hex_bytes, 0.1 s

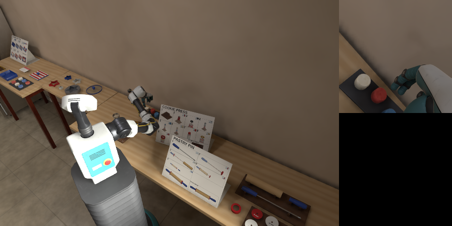R -265 1221 1597, 0 100 0, 37 0 93, 58, tips 15 10 124, 24 83 126, 6 84 125, -10 40 66, -22 39 59. Base. Camera 1380, -4 64 77, 100 6 0

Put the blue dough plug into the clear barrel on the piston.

7428508B87FB809822642800800800800800800800800800800800800800800800800800800
